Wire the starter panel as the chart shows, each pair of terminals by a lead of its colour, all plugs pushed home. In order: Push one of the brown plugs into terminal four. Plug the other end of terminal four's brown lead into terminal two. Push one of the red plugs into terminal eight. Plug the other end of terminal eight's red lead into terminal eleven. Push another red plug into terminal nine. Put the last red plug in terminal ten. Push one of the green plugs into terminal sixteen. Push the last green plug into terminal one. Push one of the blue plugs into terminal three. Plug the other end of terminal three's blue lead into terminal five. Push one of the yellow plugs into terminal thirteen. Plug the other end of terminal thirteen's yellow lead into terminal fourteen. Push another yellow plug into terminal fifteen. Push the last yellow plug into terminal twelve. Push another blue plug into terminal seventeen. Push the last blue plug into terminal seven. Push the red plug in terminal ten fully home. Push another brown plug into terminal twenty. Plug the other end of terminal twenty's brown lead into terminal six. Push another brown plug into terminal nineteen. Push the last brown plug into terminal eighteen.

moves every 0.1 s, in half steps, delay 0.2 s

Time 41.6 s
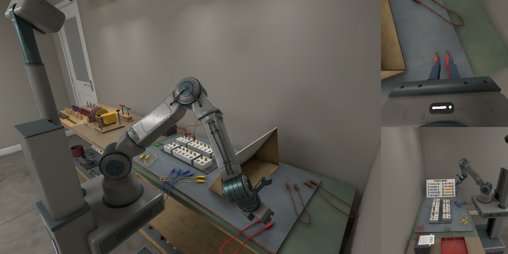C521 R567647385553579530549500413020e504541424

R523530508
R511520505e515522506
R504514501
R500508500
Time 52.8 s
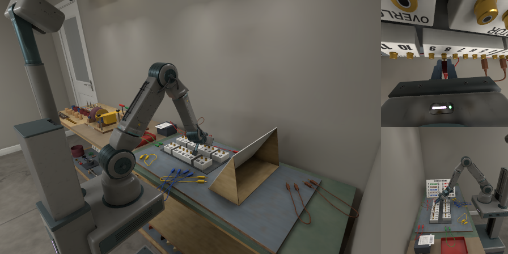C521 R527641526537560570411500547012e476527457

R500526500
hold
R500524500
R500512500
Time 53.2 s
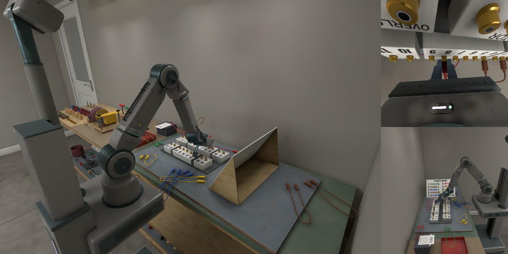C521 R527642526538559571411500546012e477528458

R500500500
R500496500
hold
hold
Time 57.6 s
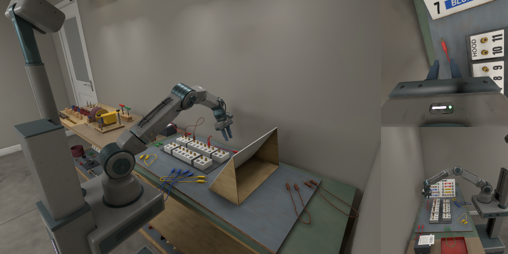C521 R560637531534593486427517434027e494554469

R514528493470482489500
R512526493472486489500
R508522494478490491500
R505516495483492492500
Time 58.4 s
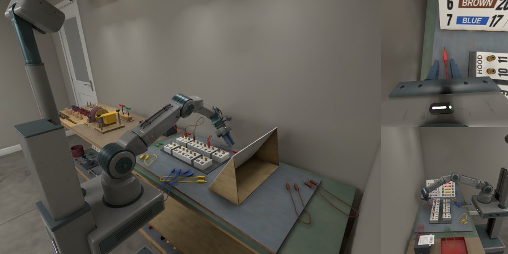C521 R563645529548580464440501420027e491566481

R501502496498500500500
R500502498498500500500
hold
hold
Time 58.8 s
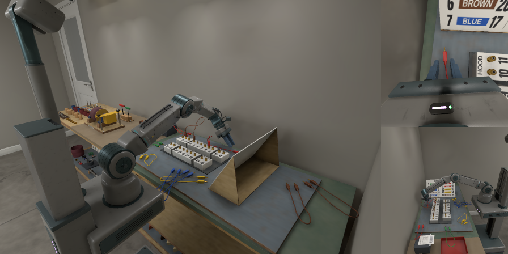C521 R564646529549579463440500420027e491566481

hold
R515518487497502497500
R531534474496502493500
R533540473497502495500
R523530481
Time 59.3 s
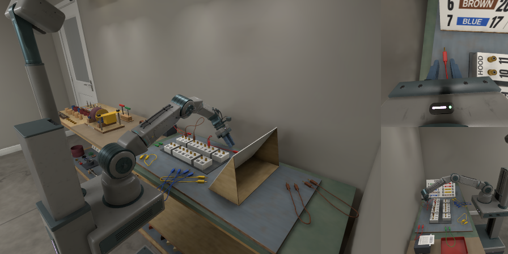C521 R565648527550578462440499420027e492569481

R513520491
R505514497
R500508500
hold
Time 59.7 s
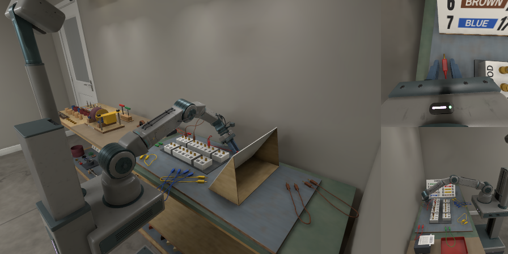C521 R570654523551577461439500421027e494572481

hold
R500504500498500500473
hold
hold
hold
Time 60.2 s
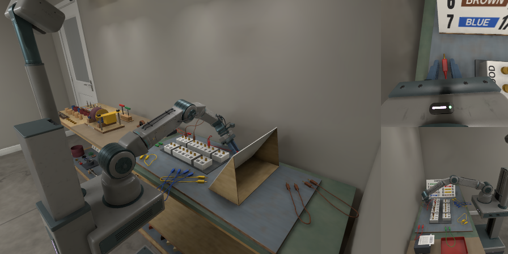C521 R570655524551576461439500421012e494573481

hold
hold
R497470497505504503500
R495440497511508507500
R493428496518514510500
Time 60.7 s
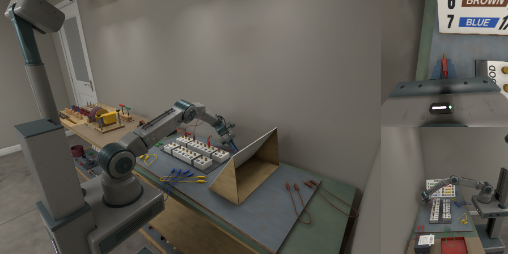C521 R570653523550577461438500421012e494571481

R491444496523520514500e516462461
R493456496530522513500
R493462494530524511500
R491466496531524509500
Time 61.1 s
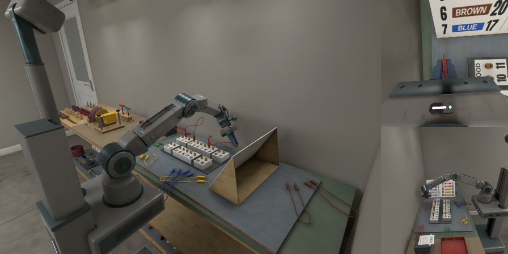C521 R568640523539587469429507430012e496562473

R492466498531524509500
R494464499531524507500
R495466497530524505500
R492468498530524503500
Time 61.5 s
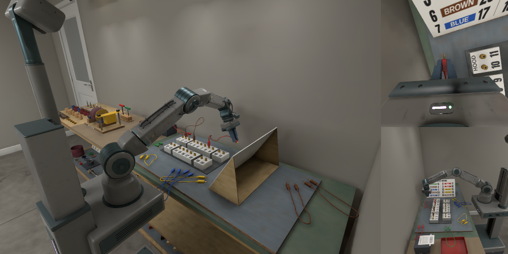C521 R567633522529594483417516447012e498554464

R493470496531526501500
R493472496530526503500
R491474494528526503500
R489476493526528502500
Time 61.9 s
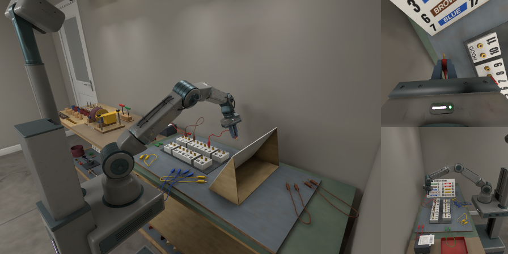C521 R565626521526597500408524468012e497545456

R487478493526530502500
R488482491528528503500
R486484488528528503500
R484486488526530502500
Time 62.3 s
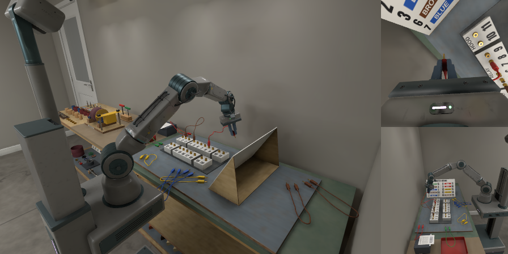C521 R563622520525596514404526493012e494537448

R482490490526530502500
R482492488526528502500
R481494483528528503500
R479496483528528503500
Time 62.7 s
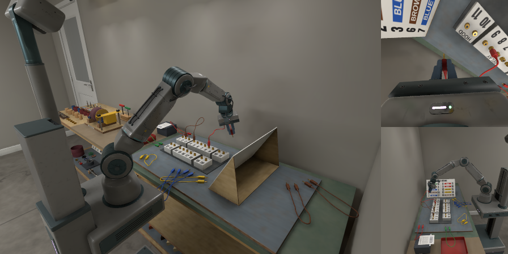C521 R560619518528592526405524519012e489530441

R478500482528528503500
R476502482528526503500
R476504482529526501500
R476504482529526499500
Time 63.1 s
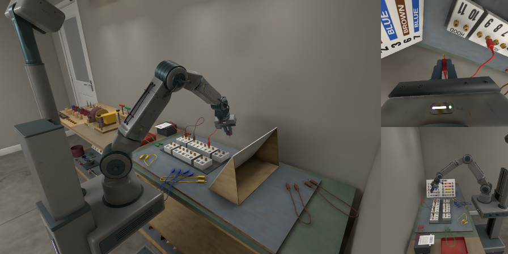C521 R555619514533586539411515542012e484524435

R474504479530526497500
R475506477528526494500
R477512478529524492500
R479530483525522492500
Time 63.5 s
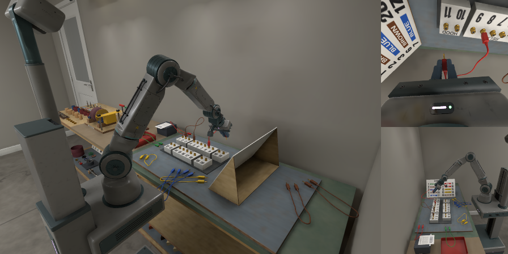C521 R550620509544575549421506561012e477518432

R483548484520518493500
R490552489512512495500
R497546495505504497500
R498534500
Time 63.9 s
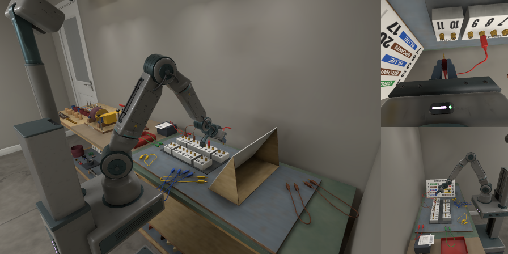C521 R546628506554565553430500571012e477519437

R500524500
R500514500
R500508500
R500506500
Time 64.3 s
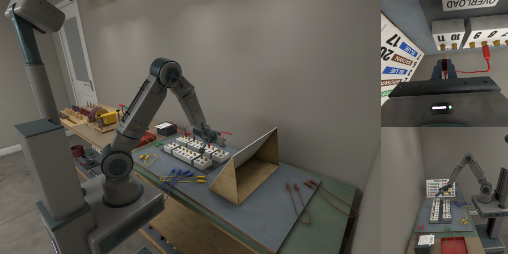C521 R546634506554565553430500571012e480522439

hold
hold
hold
hold
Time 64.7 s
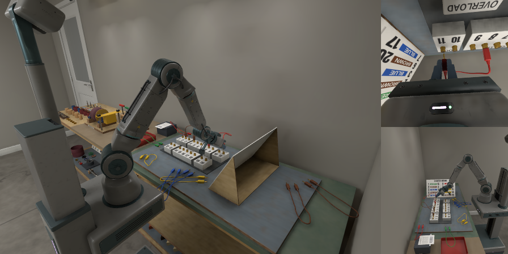C521 R546635506554565553430500571012e481523440

R502504500
R506506501
R504510501
R502510500
R500510500
R500512500
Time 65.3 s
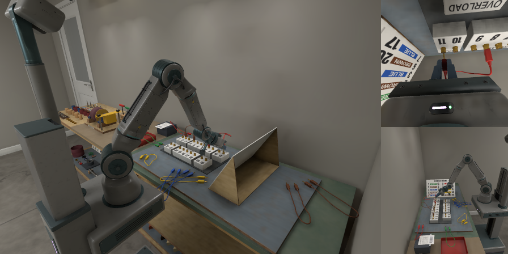C521 R547637506554565553430500571012e482524440

hold
hold
hold
R500514500
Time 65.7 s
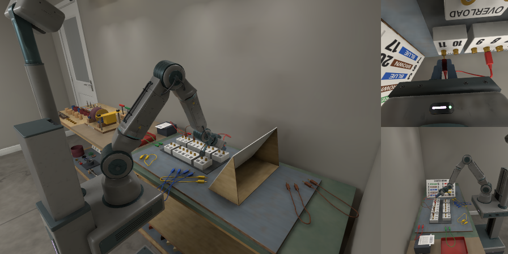C521 R547638506555565553430500571012e483525441

R500524500
R500530500
R500528500
R500532502
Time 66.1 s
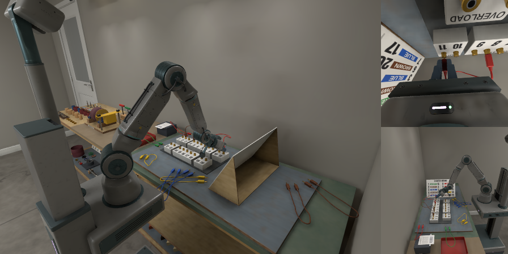C521 R547639506555564554430500571012e485526441

R500528502
hold
hold
R500512502
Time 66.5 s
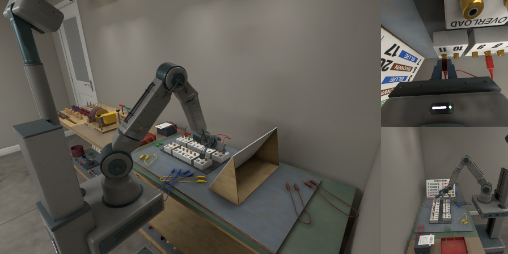C521 R547640506556563554430500571012e485527442

R500500500
R500498500
hold
hold
R498498501500500500510
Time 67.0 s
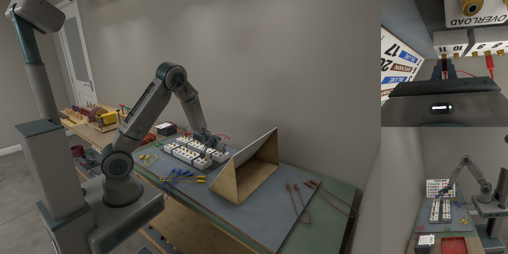C521 R547640506554565553430500571012e485526441

R498498501500500500505
hold
hold
hold
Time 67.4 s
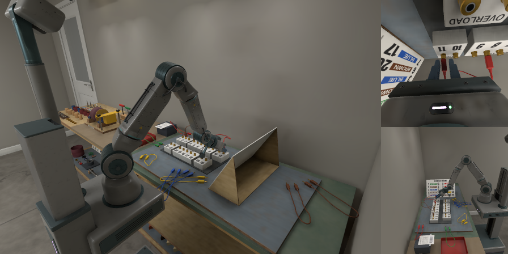C521 R546640506554565553430500571017e484526442

hold
R487472487498500501500
R475444474495500505500
R475426476489500512500
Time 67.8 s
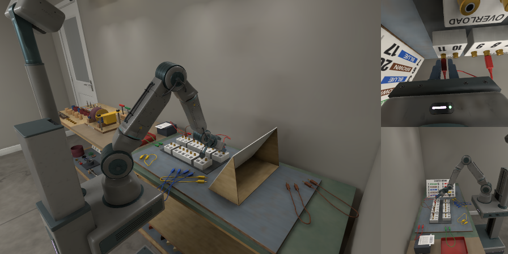C521 R546638505554566553430500571017e482524440

R485426486481500520500
R494430492478500523500
R495436495476500525500
R495450495476500525500
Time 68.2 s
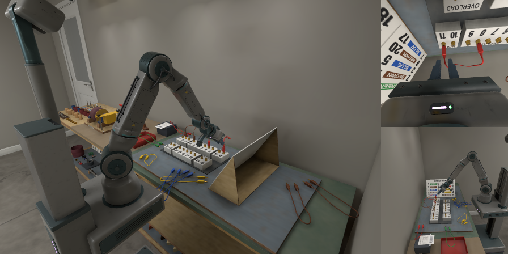C521 R542623501545577545430500571017e470515433

R495462497475500527500
R493470494475500527500
R494472492476500525500
R493474494476500525500
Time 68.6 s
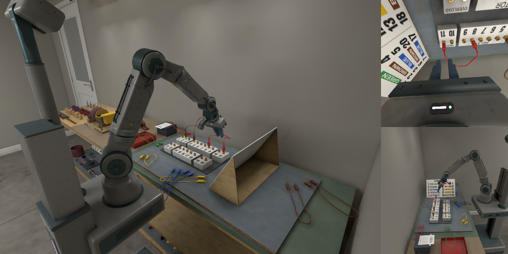C521 R541613500529591529430500571017e467514433

R495474495476502525500
R496474493476502525500
R494476492476500525500
R493478494478500522500
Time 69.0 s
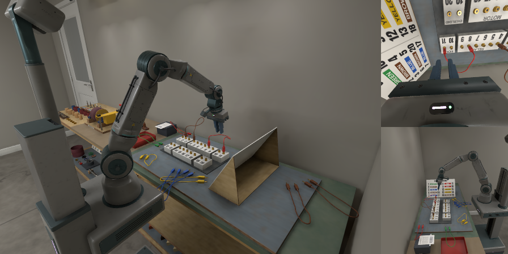C521 R540608499512598512430500572017e472516437

R495482497484500517500
R497490497489500510500
hold
hold
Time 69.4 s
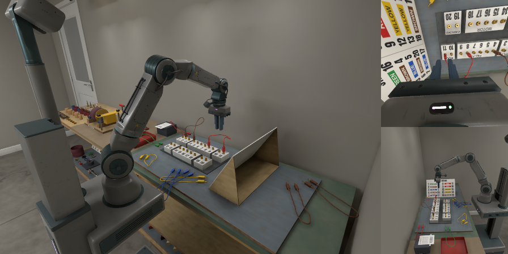C521 R538604498500600500430500572017e476520440

hold
hold
B497500505
B493500515
B488500527
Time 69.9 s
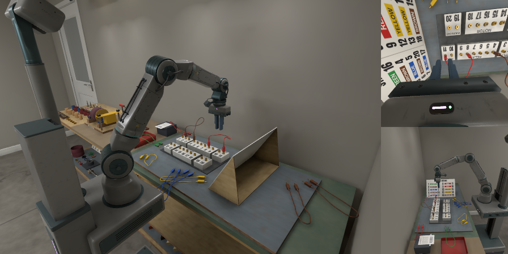C521 R538604498500600499430500571017e476520441

R498498501 B483499538
B478499547
B473499555
R498500500 B470498562
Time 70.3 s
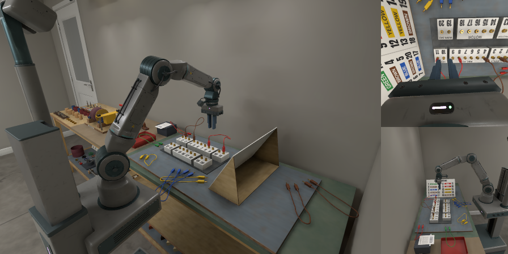C521 R524604505500600500423500564017e468520441

R498500500 B467498570
B464497575
B462497577
B461497580
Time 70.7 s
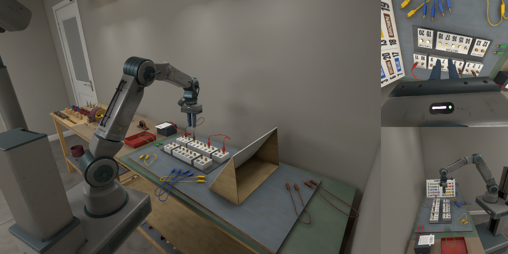C521 R494604512500600499412500547017e452520439

R500500500 B461497581
B461497581
B462497579
B463497575
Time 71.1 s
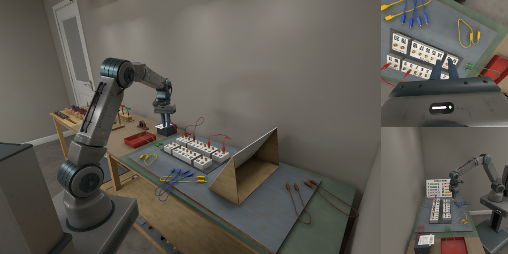C521 R456604513500600500403500525017e433520432

B465497571
B468498565
B472498557
B476498548
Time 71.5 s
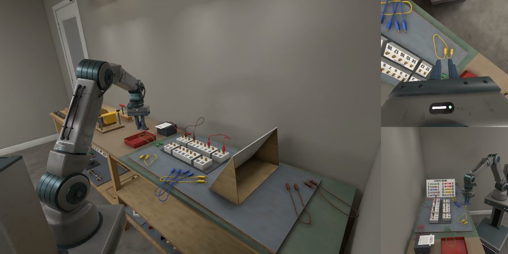C521 R424604506500600500400500504017e419520422

R502500500 B481499540
B485499530
R503500503 B490499521
B495499511
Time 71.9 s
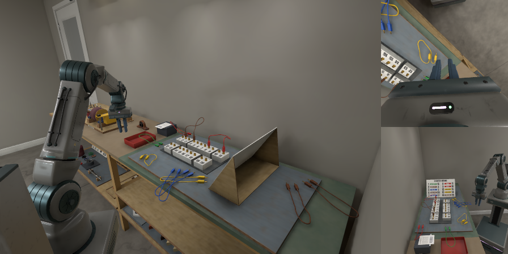C521 R406604499501600500400501491017e411520415

R502500500 B503499507
B513499515
B525500531
R495502503 B536501549
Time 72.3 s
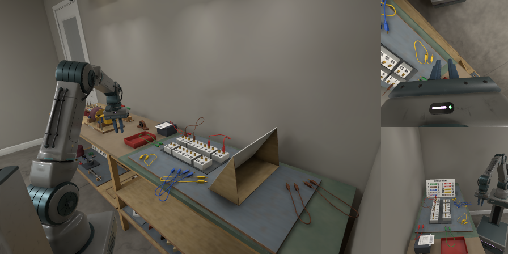C521 R403604499500600500401500489017e410520416

B545502562
B553503569
B559504576
R498500501500498500500 B564505581
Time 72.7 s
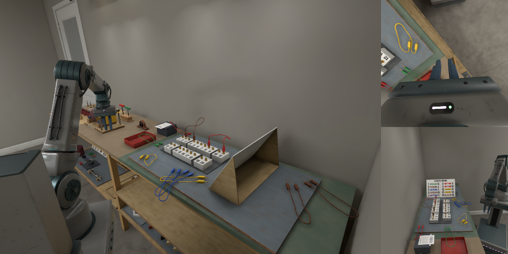C521 R375604515500600500403500474017e395520433

B566506583
R498500500500500500500 B565506581
B562506576
B558505569
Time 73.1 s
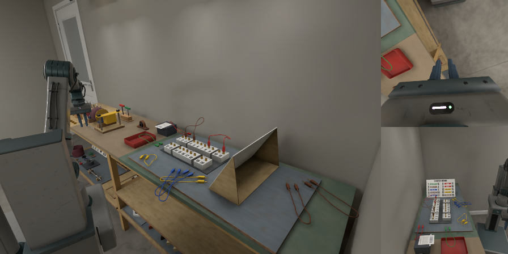C521 R329604531500600500412500452017e367520455

B551504560
B543503549
R504498499 B533503537
B522502523
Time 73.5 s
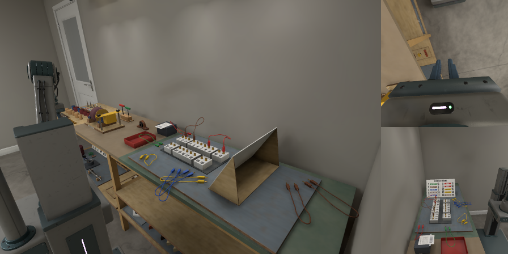C521 R290604535500600500423500436017e342520468

B510502509
R506498499 B502502497
B501502491
B503502485
